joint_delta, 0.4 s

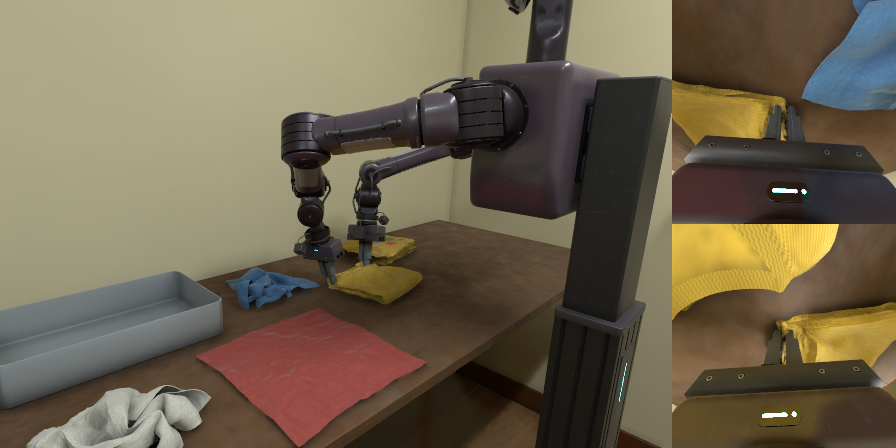R joints 77 9 -105 51 -67 17 36, 536 -28 822, -18 23 -96, -98 -17 14, 5. L joints 80 33 -109 77 -57 12 56, 513 133 821, -8 -28 -96, 98 17 -14, 7. Torso joints 770. Base. Camera -323 914 1271, 70 -67 -25, -69 -73 2

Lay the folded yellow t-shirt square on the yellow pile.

R521561532616495450540495 L526545517588483462528499 B500500500
